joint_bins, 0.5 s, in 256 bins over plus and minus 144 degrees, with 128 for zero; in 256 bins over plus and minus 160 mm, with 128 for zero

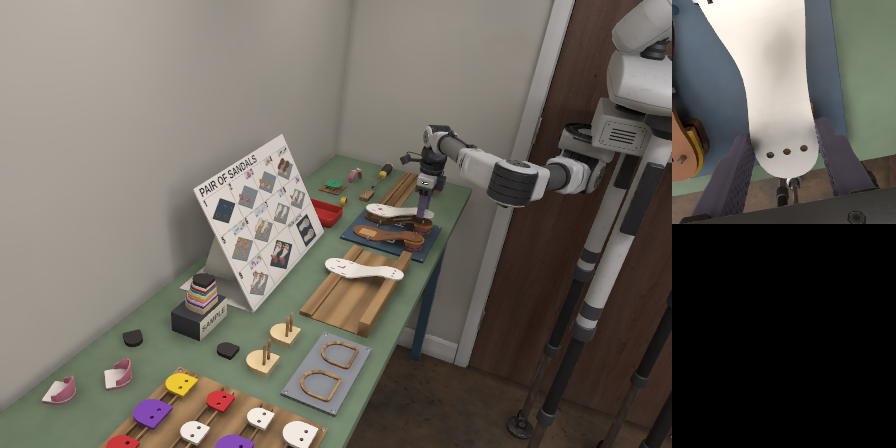R joints -71 97 91 129 -95 -85 -57, 612 43 75, 0 0 -100, 0 -100 0, 48. Torso joints 602. Base. Camera 373 1486 761, 29 -83 -47, -92 -38 11

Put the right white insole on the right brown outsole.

128 128 129 128 129 128 128 88 128 128 128 128
